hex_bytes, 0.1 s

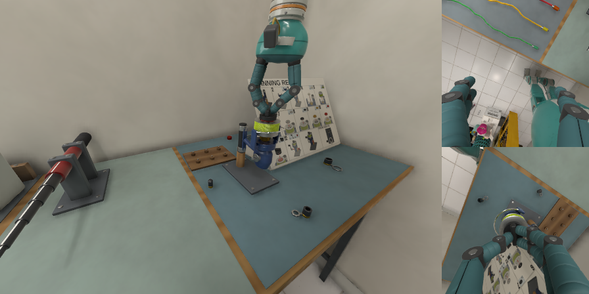R 107 62 335, -5 100 3, -87 -6 48, 2, tips 0 -12 145, 12 7 146, -12 8 146. L -369 -65 -211, 0 100 1, 62 0 78, 126, tips 0 75 145, 12 -74 147, -12 -74 147. Base. Head -46 26. Camera 273, 0 43 90, 100 0 0

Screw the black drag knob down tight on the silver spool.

8008028077F87E0A7EFFF800800800800800800800800800800800800800800800000800800800800800800800800800800800800800800
